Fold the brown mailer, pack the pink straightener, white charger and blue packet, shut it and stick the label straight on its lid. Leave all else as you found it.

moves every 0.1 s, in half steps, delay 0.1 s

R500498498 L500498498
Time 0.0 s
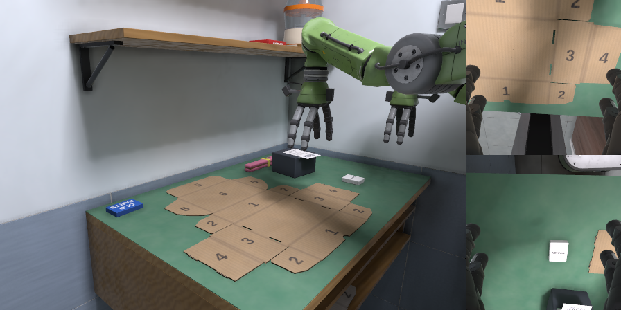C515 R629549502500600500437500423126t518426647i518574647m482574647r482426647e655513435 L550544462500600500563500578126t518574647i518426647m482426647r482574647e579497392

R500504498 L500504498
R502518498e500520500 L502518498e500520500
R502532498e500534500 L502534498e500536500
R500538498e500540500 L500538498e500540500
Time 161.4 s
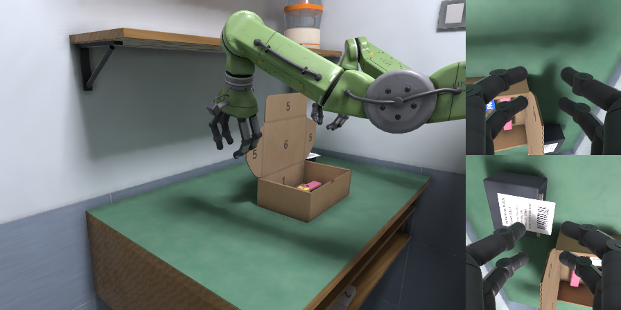C515 R577544529468595501570525433035t518474647i518526647m482525646r482474647e640514471 L499544440494595532423475559033t519525647i518476646m482475646r482525646e565511382

hold
hold
hold
R500502498
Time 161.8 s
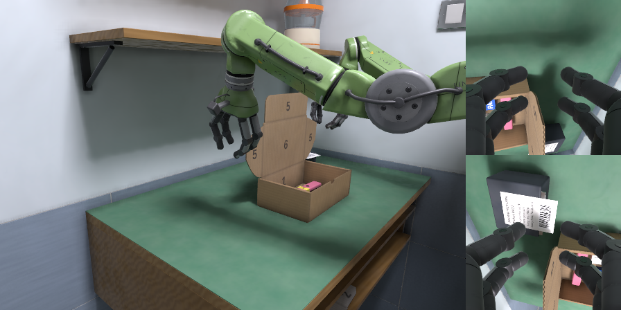C515 R577543529467594502570525433035t518474647i518526647m482525646r482474647e640514471 L499544440494594532423475559033t519525647i518476646m482475646r482525646e565511382

R500502498
hold
hold
R483500477t500503500i500497500m500498500r500503500 L517500519t500497500i500502500m500502500r500498500
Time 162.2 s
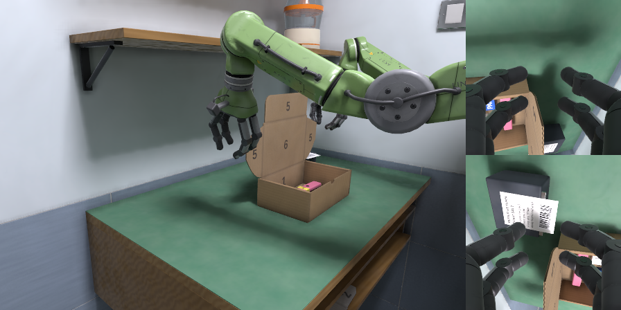C515 R576544529467594502570525433035t518474647i518526647m482525646r482474647e640514471 L499544440494595532423475559033t519525647i518476646m482475646r482525646e565511382

R463502458t500505500i500495500m500495500r500505500 L535502542t500495500i500504500m500504500r500496500
R455502451t500505500i500495500 L541502550
R455500451t500505500i500495500m500495500r500505500 L541502550t500495500i500504500m500504500r500496500
R455502451t500505500i500495500m500495500r500505500 L541502550t500495500i500504500m500504500r500496500
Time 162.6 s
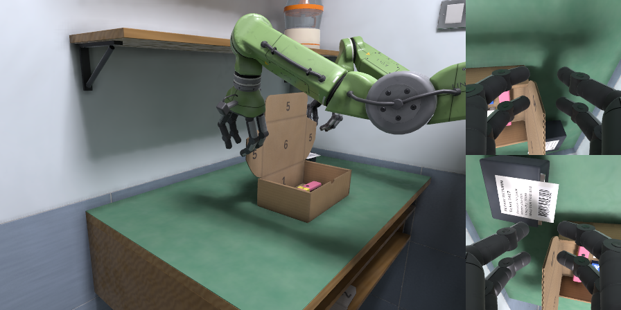C515 R570544522467594502570525433027t518479647i518522647m482522646r482478647e638515468 L505544447494595532423475559026t519521647i518478646m482478646r482522646e568512385

R459502452t500505500i500495500m500495500r500505500 L539500548t500495500i500504500m500504500r500496500
R476498469t500505500i500495500m500495500r500505500 L524500529t500495500i500504500m500504500r500496500
R493498488t500505500i500495500m500495500r500505500 Lt500495500i500504500m500504500r500496500
Rt500505500i500495500m500495500r500505500 L502498500t500495500i500504500m500504500r500496500
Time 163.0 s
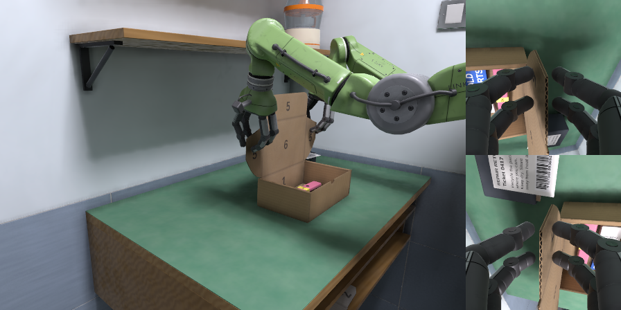C515 R562545513467595502570525433015t518485647i518516647m482516646r482484647e635516464 L512545456494595532423475559015t519514647i518483646m482483646r482517646e570513388

Rt500505500i500495500m500495500r500505500 Lt500495500i500504500m500504500r500496500
Rt500505500i500495500m500495500r500505500 Lt500495500i500504500m500504500r500496500
R502498498500504500500t500505500i500494500m500495500r500505500 L504498498500496500500t500495500i500504500m500504500r500496500
R507498490500524502500t500505500i500494500m500495500r500505500 L512498493502476500500t500495500i500504500m500504500r500496500
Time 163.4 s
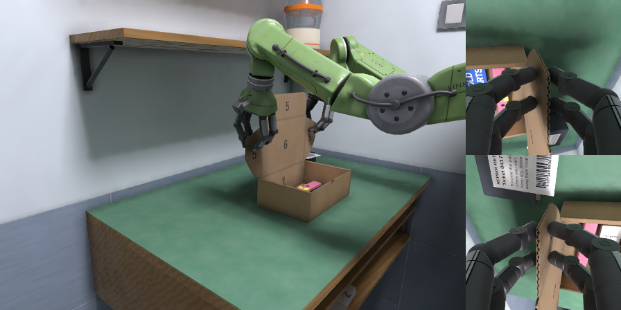C515 R562545513467594502569525433004t518491647i518511647m482511647r482490647e635516464 L512545456494595532423475559004t519508647i518488646m482487646r482513646e570513388

R513500481498544504500t500501500i500499500m500499500r500505500 L521500489504456500500i500504500m500504500r500496500
R518500475498556504500t500504498i500495497m500494497r500504498 L527500486504444500500t500500499i500505500m500505500r500496500
R518502473498558504500t500511494i500487493m500486493r500511494 L527502486504442500500t500500499i500499500m500499500r500496500
R512502473496558504500t500517491i500480489m500477488r500518489 L525502490504442498500r500496500
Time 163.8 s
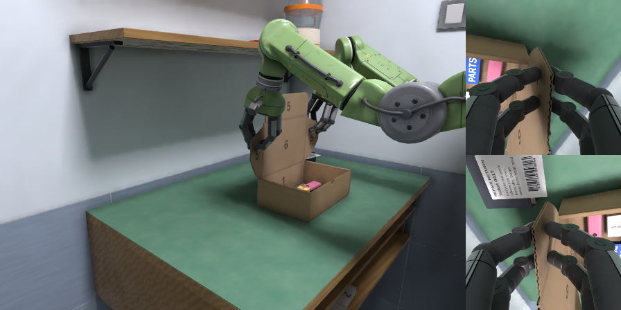C515 R564545511467594510548526417001t519491648i518508647m482511647r482493647e638520459 L515545454485594531410474536001t519508648i518491647m482489647r482509646e575517386

R508502475492558504500t500518490i500480489m500476487r500519489 L526502494506442494500t500493497i500504498m500506497r500497498
R506500476488558505500i500481490r500518490 L526502496507444490500t499487494i500514494m500515494r500489494
R505500476488556507500t500517491m500477488 L526504498509444489500t499481491i500522490m500524489r500482490
R505502476489556509500 L526502500509444489500t499482491i500521489m500524488r500480489
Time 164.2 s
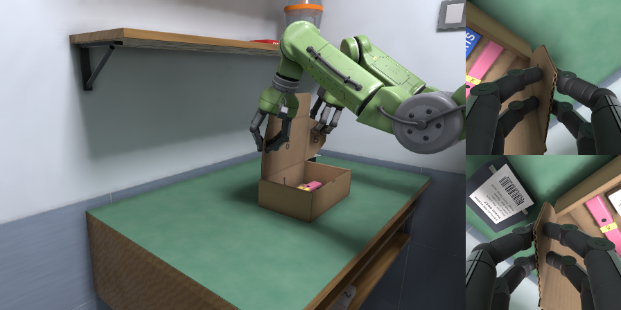C515 R566546506471594519509523403000t519493646i518506645m482509646r482495645e640523454 L520546453477593527403477495000t519509647i518493645m482489646r482505645e581520384

R504502474487556511500 L526502500511444489500i500519490
R502504474487556515500 L524504503515444489500m500521489
R500504474487554519500 L524504503519446491500
R500504474487554521500 L526504504521446491500
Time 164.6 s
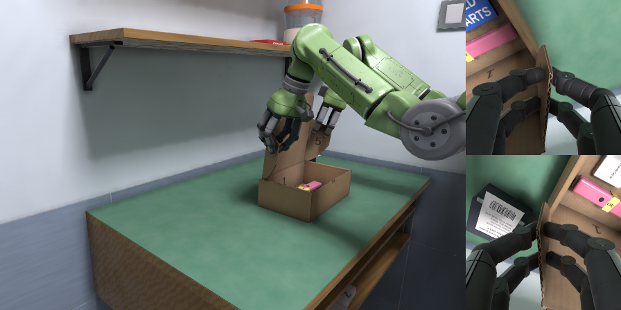C515 R567546501472593524463512408000t519493646i518506645m482508646r482494645e642527450 L525546453473593525414488450000t519508647i518494645m482492646r482505645e585524382

R500506474489552523500 L526506504524448493500
R508514469500544530500 L532516498530456504500
R518524465512536537500 L537526488535464520500
R526534464525524543500 L539536480538476530500i500520489r500481490
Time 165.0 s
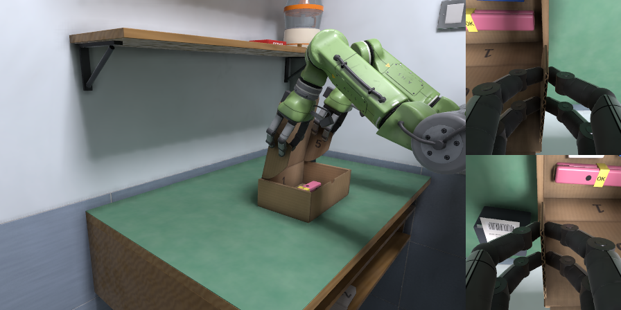C515 R568549496464588532433500426000t519494646i518507646m482507646r482494645e652534442 L530549452463588531437501423000t518507646i518494645m482492646r482505645e593531374

R528542466531514546500 L537544478540488538500r500480489
R528548470535504546500 L533550476539496542500
R527552476539498544500 L527554476537502544500
R525554482543490539500 L519556479531510548500
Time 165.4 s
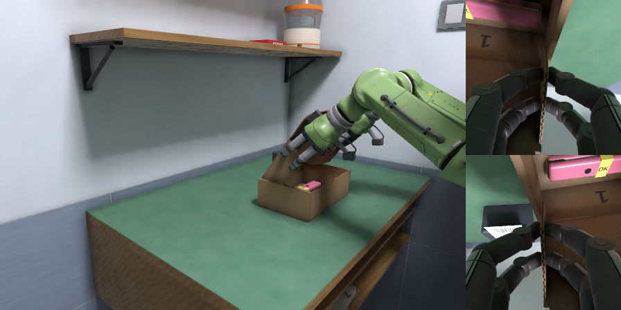C515 R573557490444563554427494431000t519494646i518507646m482508646r482494645e680540430 L536556448439563548443506418000t518507646i518494645m482492646r482505645e607537348

R521550487544486531500 L515554481523514549500
R513532489529488518500 L511536489514512531500
L508518496
R500502498 Lt500484492i500522488r500482490
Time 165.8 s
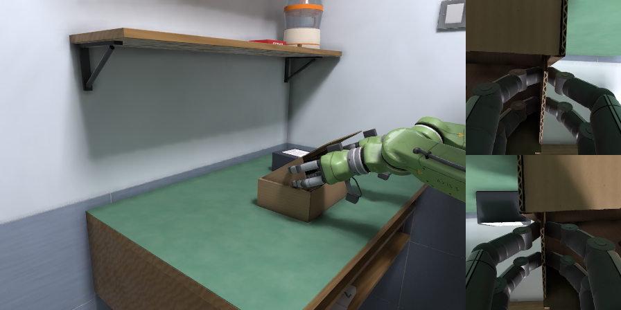C515 R576564488431539561433499426000t519494646i518507646m482507646r482494645e693538426 L538564445429538560436502423000t518507646i518494645m482492646r482505645e611537337

hold
Rt500512494i500485493m500485492r500515493
R498498500t500504498i500495498m500495498r500505498 Lr500480489
R498496498t500499500i500501500m500501500r500499500
R498494498t500499500i500501500m500501500r500499500
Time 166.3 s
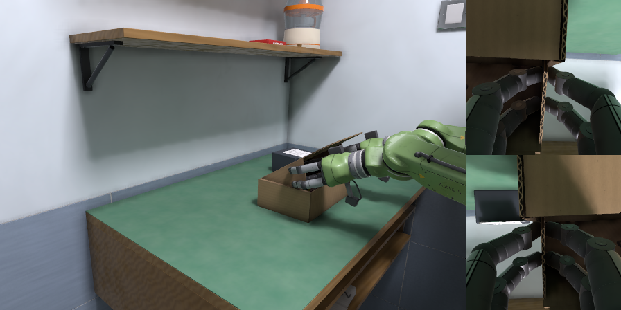C515 R577564488430538561434498425000t519493646i518508646m482508646r482493646e693538426 L539564445429537560436502423000t519507646i518494645m482492646r482505645e611537336

R502492496t500499500i500502500m500502500r500499500
R519484483t500498500i500502500m500502500r500499500
R540478467t500495500i500506500m500506500r500495500
R550476461t500488499i500511500m500511500r500488500
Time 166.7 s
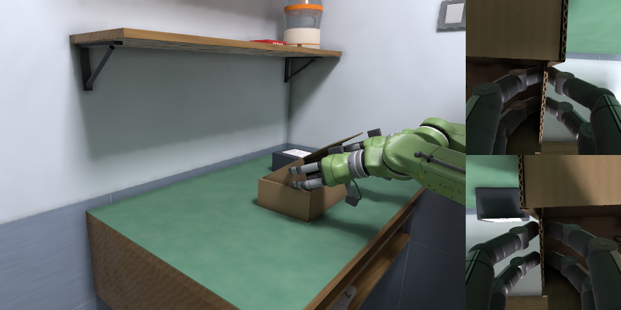C515 R579562486430538561434499425005t519489647i518510646m482510646r482490646e695537426 L539564445429537560436502423000t519507646i518494645m482492646r482505645e611537336

R552478471496502496500t499485498i500512500m500512500r500485499
R555490513485508483500t500491499r500490500
R557502553474514470500t500497500r500496500
R552502571466518462500t500501501m500503500r500500501
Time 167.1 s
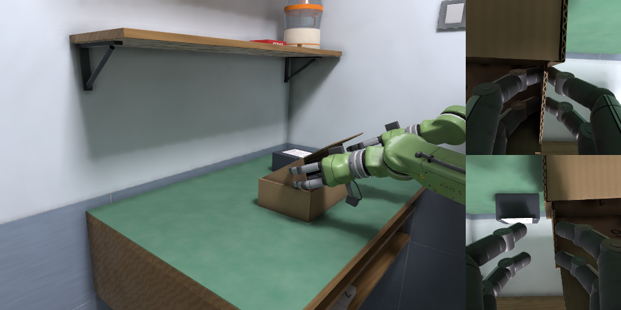C515 R591559484436548560431499428030t518476646i518521646m482521646r482477646e704533424 L539564445429537560436502424000t519507646i518494645m482492646r482505645e611537336

R544494569462520462500
R535474554462516466500 Li499523487m499521490r499481490
R530452536464510472500
R521424513471500482500
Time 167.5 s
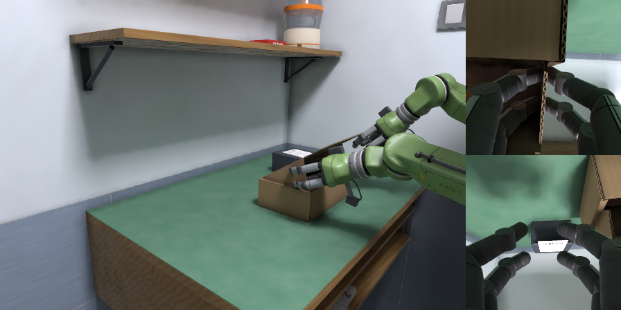C515 R602555497460578548423499437030t518477646i518522646m482523646r482477647e682536423 L539564445429537560436502424000t519507646i518494645m482492646r482505645e611537336

R509404491477492489500
R498402470480488493500e447466545 Le500502500
R483412453482488493500
R466434438482488493500
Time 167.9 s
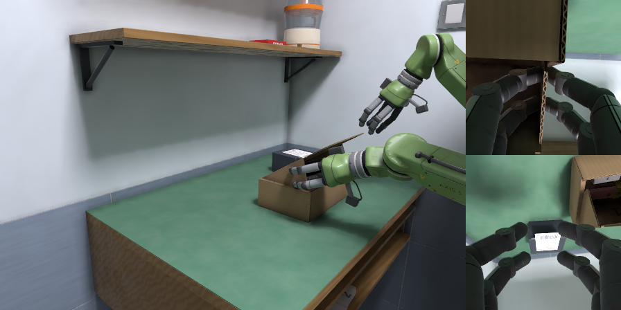C515 R601536491461586532427493432030t518477646i518522646m482523646r482477647e670531432 L539564445429537560436502424000t519507646i518494645m482492646r482505645e611537336

R451454425480488493500 L500502500
R441476418480488493500
R433494416479488491500
R431514420481486491500
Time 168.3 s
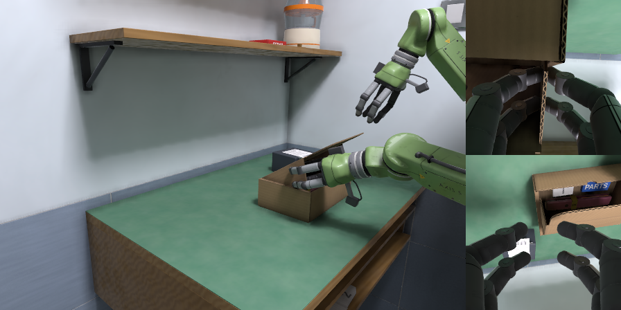C515 R591530476463591518432487427030t518477646i518522646m482523646r482477647e665525436 L539564445429537560436502424000t519507646i518494645m482492646r482505645e611537336

R431528424482486493500
R436534430482488495500 Lt501485493i499523486m499521489r499481490
R444536439484490495500
R466536464
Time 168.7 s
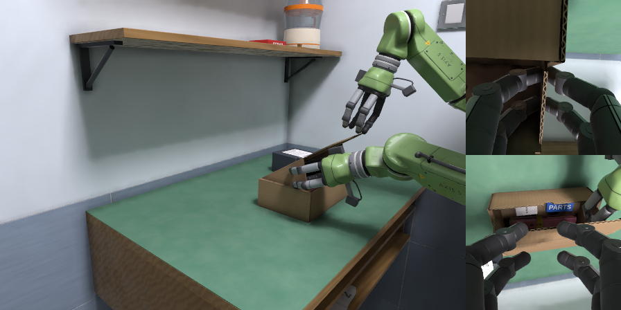C515 R577536460468595503439481423030t518477646i518522646m482523646r482477647e656523438 L539564445429537560436502424000t519507646i518494645m482492646r482505645e611537336

R489534489
R500522500
hold
hold
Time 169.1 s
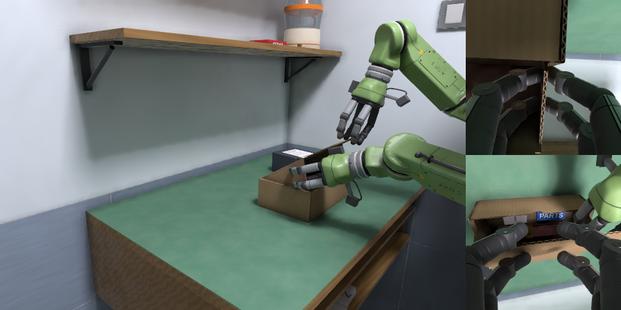C515 R575541457468595500440480423030t518477646i518522646m482523646r482478646e654527438 L539564445429537560436502424000t519507647i518494645m482492646r482505645e611537336

Rr500499500
Lt500488494i499518490m499516492r499486493
L500500500t500496498i500507497m500506498r500495498
Rr500498500 L500498500t500501500i500499500m500499500r500501500
L500496500t500501500i500499500m500499500r500501500
L504494498t500502500i500499500m500498500r500502500
Rr500498501 L519486485t500502500i500498500m500498500r500502500
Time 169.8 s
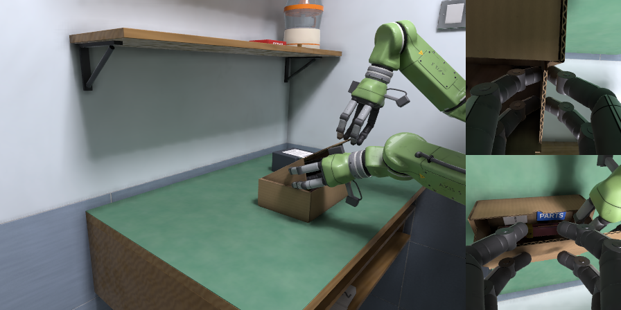C515 R574541458468595500440480423030t518477646i518522646m482523646r482478646e654527438 L539564445429537560436502424001t519509647i518491646m482490647r482507645e611537336

L536478472t500506499i500495499m500495499r500506500
Rr500498501 L544476463t500511500i500488500m500490500r500512501
L540478459498500498500t499515500i500483501m500485500r500517501
Rr500498501 L509486451489498489500t499517500i500480501m500482500r500520501
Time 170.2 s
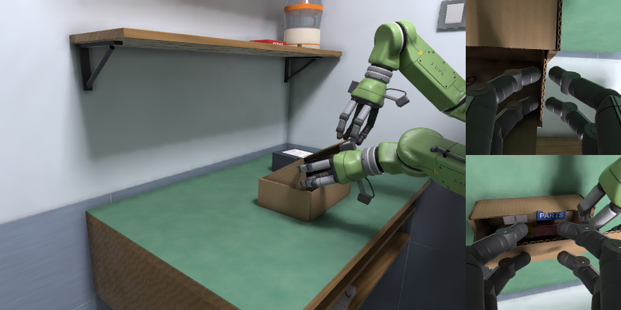C515 R574541458468595500440480423030t518477646i518522646m482523646r482477646e654527438 L545560440430537560435502424011t519515646i518487645m482486646r482512645e611534328

L475496445479496479500t499518500i500480501m500481500r500521501
L454500441472496470500t500518500i500480500m500480500r500520500
R502500500 L446500443470496464500t500518500i500481500m500480500r500520500
L443496447467494460500t500518500i500481500m500480500r500520500
